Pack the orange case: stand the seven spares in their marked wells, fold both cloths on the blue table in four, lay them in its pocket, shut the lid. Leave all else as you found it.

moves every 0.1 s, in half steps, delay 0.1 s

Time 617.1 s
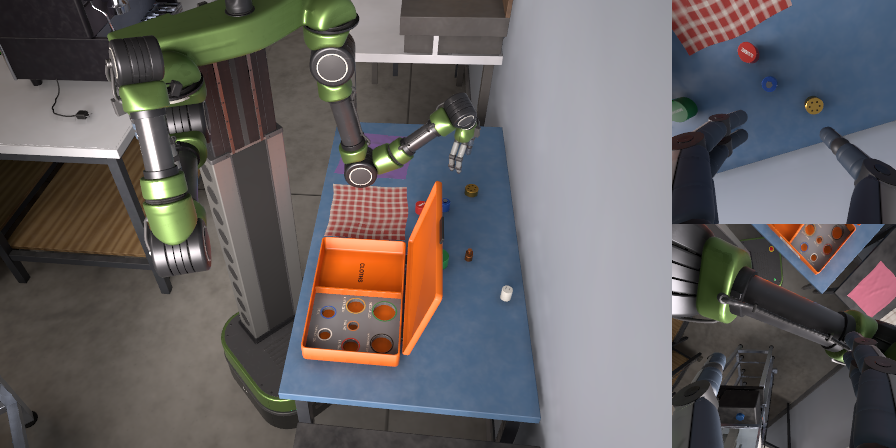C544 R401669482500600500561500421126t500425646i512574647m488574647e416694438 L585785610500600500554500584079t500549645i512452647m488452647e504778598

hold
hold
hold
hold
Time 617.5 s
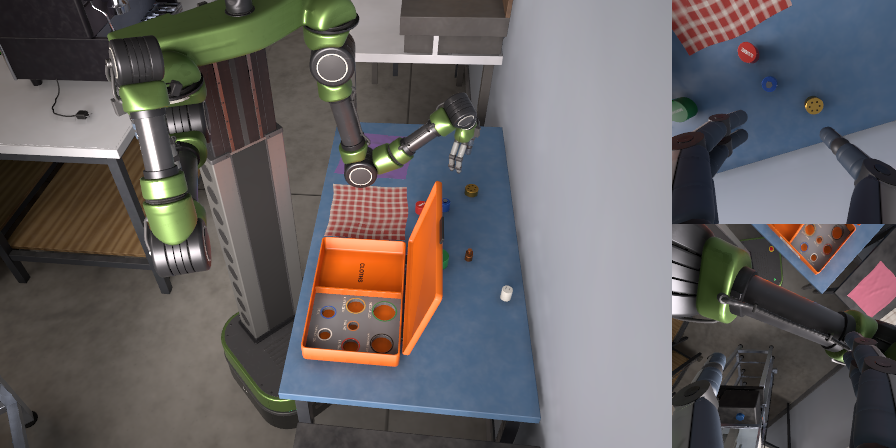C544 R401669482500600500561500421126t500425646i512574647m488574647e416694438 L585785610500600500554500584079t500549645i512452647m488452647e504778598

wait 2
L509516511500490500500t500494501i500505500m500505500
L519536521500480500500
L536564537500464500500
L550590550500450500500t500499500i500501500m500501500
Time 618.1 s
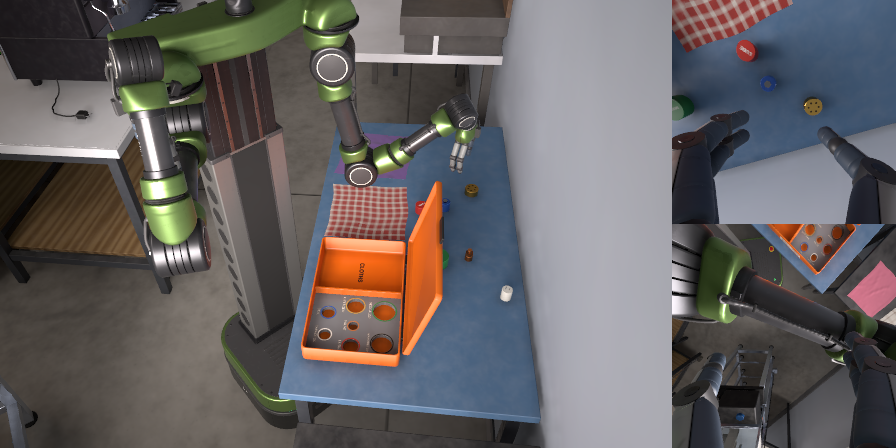C544 R401669482500600500561500421126t500425646i512574647m488574647e416694438 L586787611500600500551500586072t500545646i512455647m488455647e505778598

L558606556500440500500t500493499i500505500m500505500
L560612560500438500500t500498500i500503500m500503500
L554602552500446500500t500493499i500506499m500506499
L540590541500458500500t500502500i500501500m500501500
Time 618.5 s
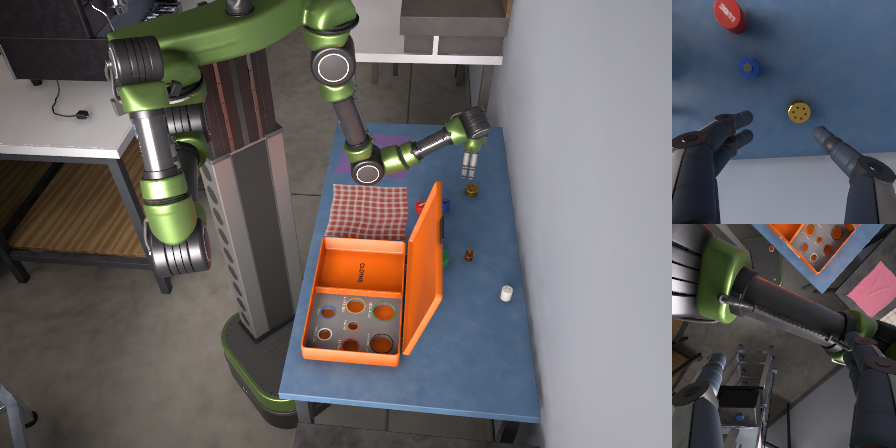C544 R401669482500600500561500421126t500425646i512574647m488574647e416694438 L595802619500600500524500597064t500540645i512459647m488459647e510777599

L525576527502474499500i500499500m500499500
L512564516502486499500
L502544508i500499500m500499500
hold
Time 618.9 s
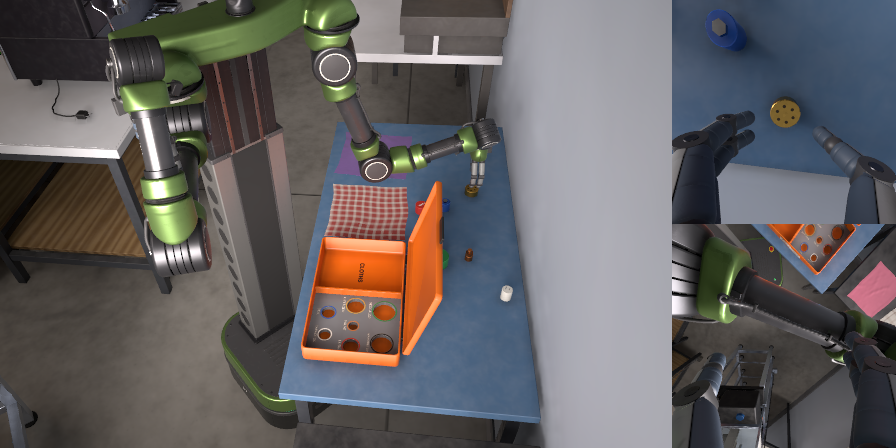C544 R401669482500600500561500421126t500425646i512574647m488574647e416694438 L600816624499600500505500600064t500541645i512460647m488460647e515776601

hold
hold
hold
hold
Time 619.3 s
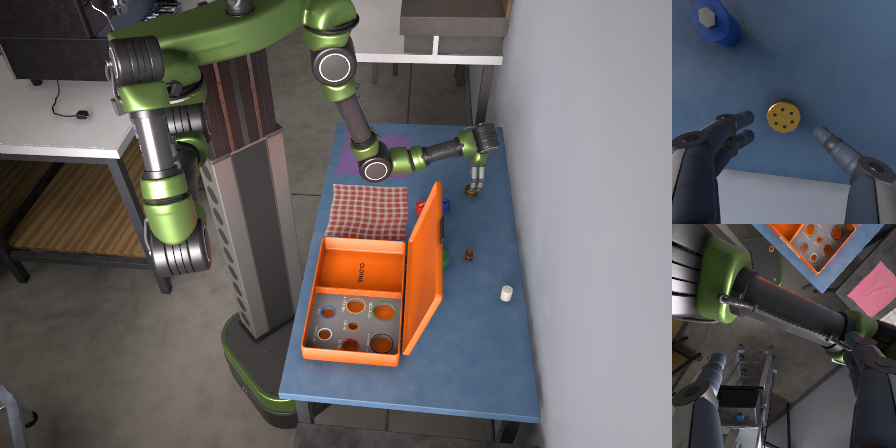C544 R401669482500600500561500421126t500425646i512574647m488574647e416694438 L601819625500600500505500600065t500542645i512460647m488460647e515776601

hold
L499498498
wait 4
L498510501t500495500i500505500m500505500
L498524501
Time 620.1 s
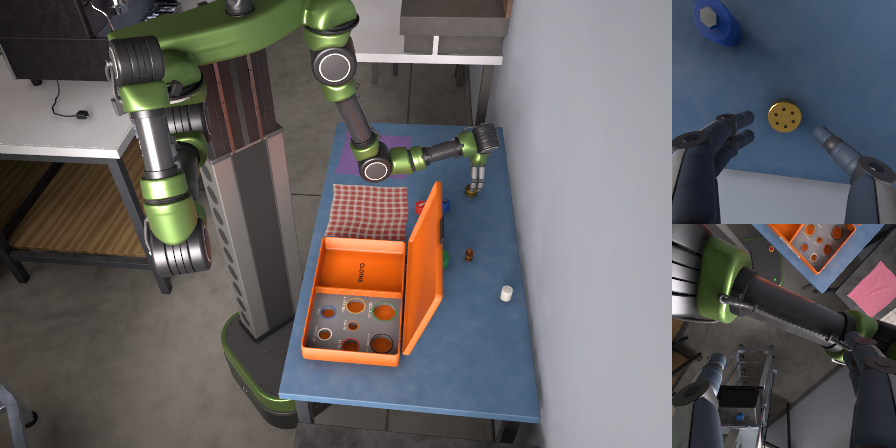C544 R401669482500600500561500421126t500425646i512574647m488574647e416694438 L601819624500600500505500600065t500541645i512460647m488460647e515776601

L498536501t500495500i500505500m500505500
L498542501t500495500i500505500m500505500
L498542501t500495500i500505500m500505500
L498538501499500498500t500495500i500505500m500505500
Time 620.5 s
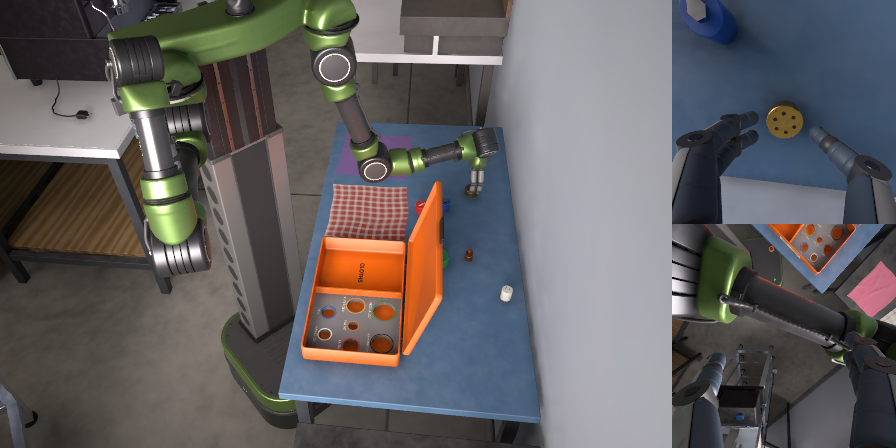C544 R401669482500600500561500421126t500425646i512574647m488574647e416694438 L601824624500600500505500600053t500535646i512466647m488466647e514776601

L498526501t500495500i500505500m500505500
Lt500495500i500505500m500505500
Lt500495500i500505500m500505500
Lt500501500i500505500m500505500
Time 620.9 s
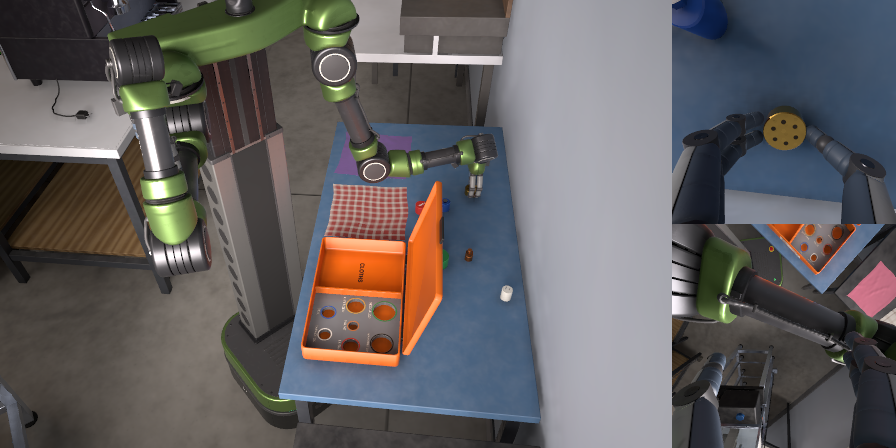C544 R401669482500600500561500421126t500425646i512574647m488574647e416694438 L601828624500600500505500600042t500530646i512471647m488471647e514776601

L498500501i500501500m500505500
Lt500495499i500503499m500503499
Lt500485496i500508498m500507498
Lt500478493i500515496m500514496
Lt500477492i500517495m500517495
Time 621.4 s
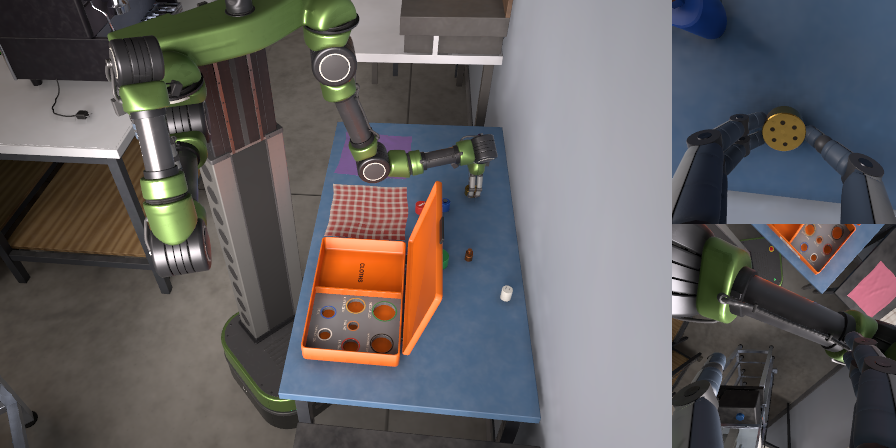C544 R401669482500600500561500421126t500425646i512574647m488574647e416694438 L600829624500600500505500600037t500528645i512473646m488474646e513776601

Lt500479493i500518495
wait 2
L496478498
L488456491500504500500
L467434475500510500500
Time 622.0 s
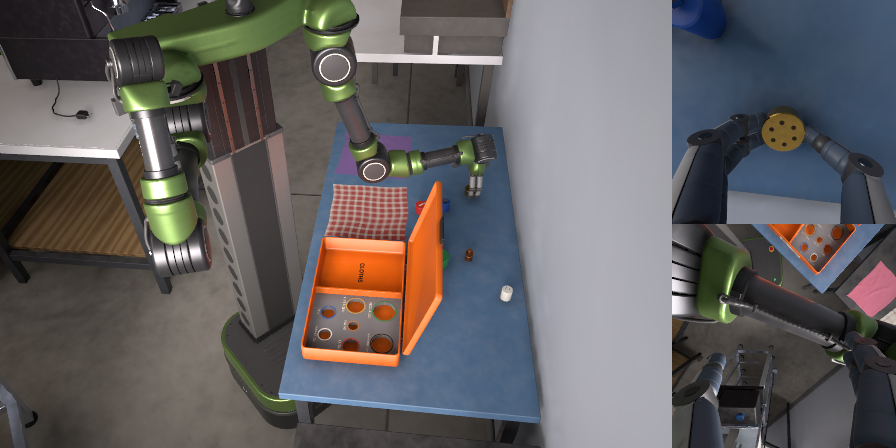C544 R401669482500600500561500421126t500425646i512574647m488574647e416694438 L600827624500600500505500600036t500527645i512474646m488474646e513776600

L442424455500518500500
L412428429502528499500
L389438409503534498500
L374450395503540498500
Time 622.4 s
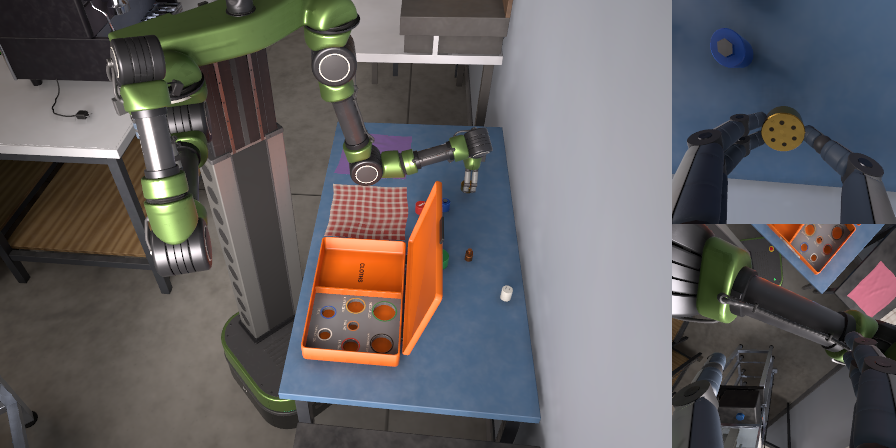C544 R401669482500600500561500421126t500425646i512574647m488574647e416694438 L591817616501600500515499599036t500527645i512474646m488474646e501779598

L367458390503542498500
L369458387502544499500
L372452387503548501500
L382438388499552503500
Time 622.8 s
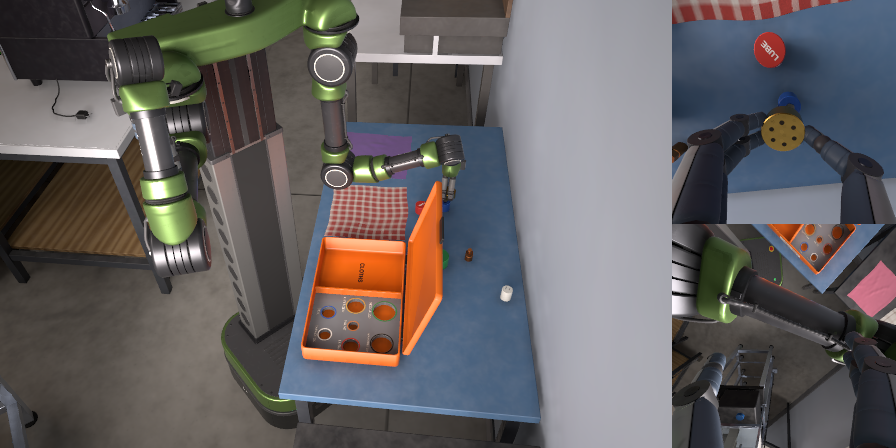C544 R401669482500600500561500421126t500425646i512574647m488574647e416694438 L574811601502600502534497594036t500527645i512474646m488474646e485780599

L389424389498558504500
L395416388494564506500
L398420384492568507500
L395438383492570507500
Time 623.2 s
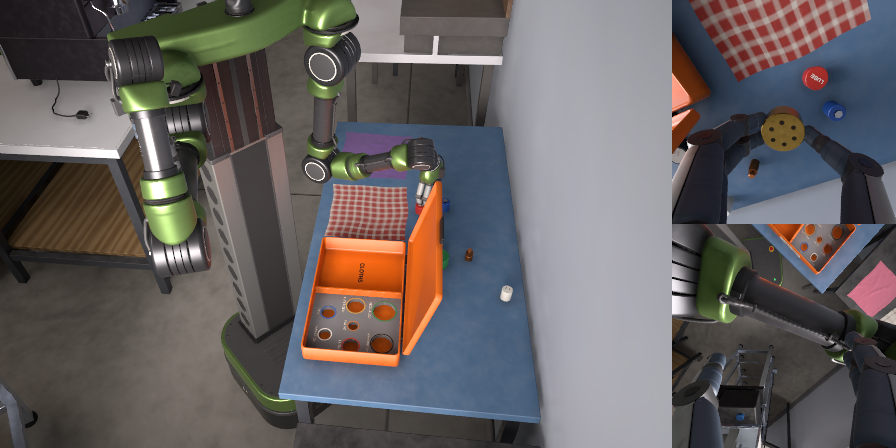C544 R401669482500600500561500421126t500425646i512574647m488574647e417694438 L554798580502600502564498576036t500527645i512474647m488474646e474778608

L392460382494572506500
L390484383495568503500
L393504384497566502500
L396520380497562499500
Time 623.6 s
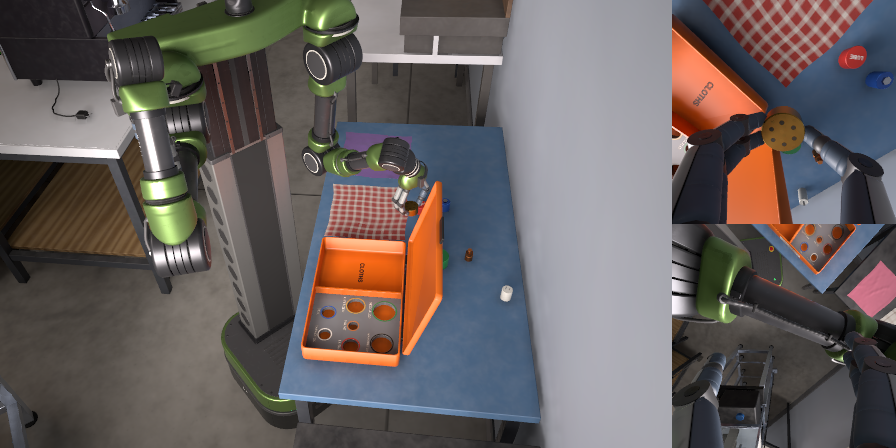C544 R401669482500600500561500421126t500425646i512574647m488574647e417694438 L537792562500600499588500547036t500527645i512474647m488474646e476778615

L400532376496558498500
L402542367498556497500
L405550361498552497500
L409554356501546497500
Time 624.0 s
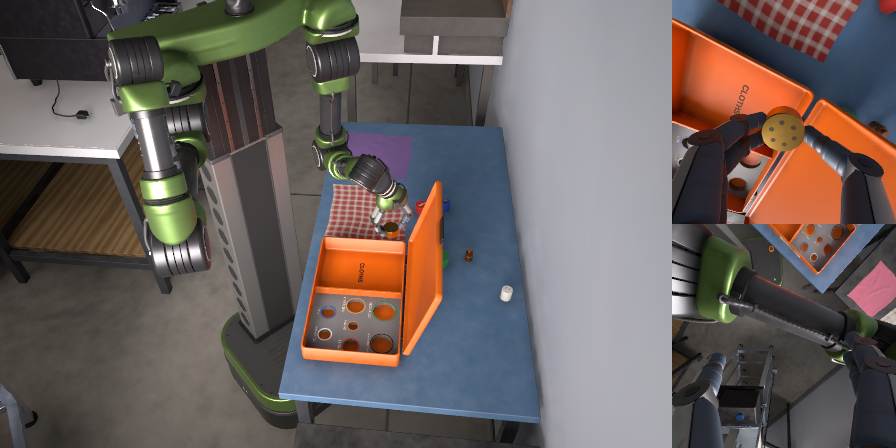C544 R401669482500600500561500421126t500425646i512574647m488574647e417694438 L521797542502600499599499517036t500527645i512474647m488474646e484778614

L411556355501540497500
L410560358501536502500
L414564365502532503500
L426566386500526504500
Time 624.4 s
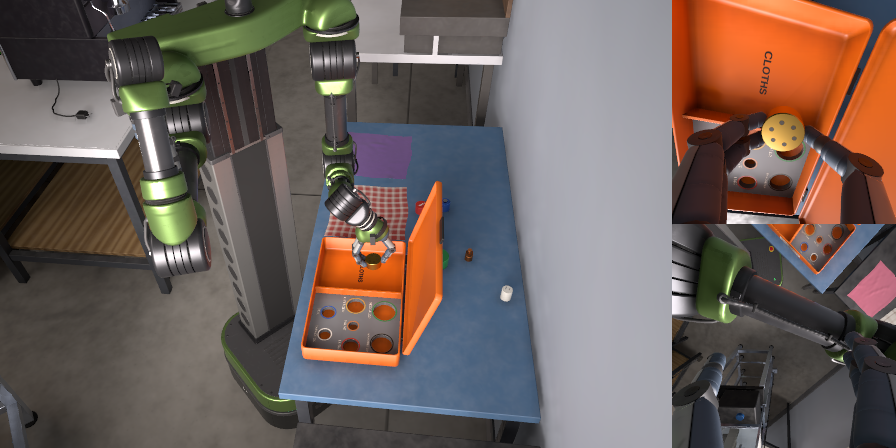C544 R401669481500600500561500421126t500425646i512574647m488574647e416694438 L508807519503600500600497494036t500527645i512474647m488474646e488780600

L443566410500520504500
L461564442
L477558465499508503500
L488540484
